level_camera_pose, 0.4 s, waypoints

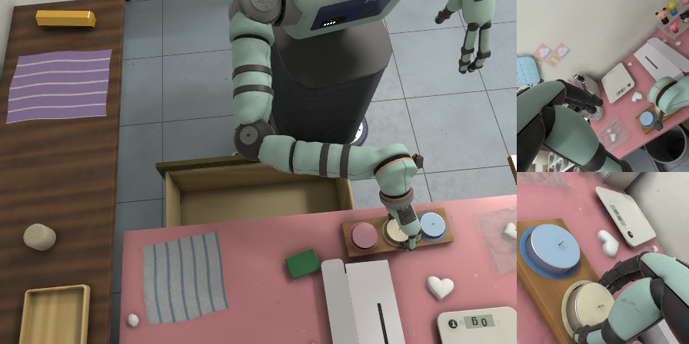R 280 917 226, 0 100 0, 42 0 -91, 48, tips 12 7 105, 18 68 105, 4 68 105. L 287 538 436, 0 100 0, -25 0 97, 81, tips 13 10 103, 18 -89 104, 3 -90 105. Base. Camera 1364, -4 93 38, 100 4 0
R570729306500600500542500409048t500500500i500500500m500500500 L572635359500600500475500597081t500500500i500500500m500500500 B500500500

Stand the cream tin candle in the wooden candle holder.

Rt500499500i500501500m500501500 L572634359500600500475500597081
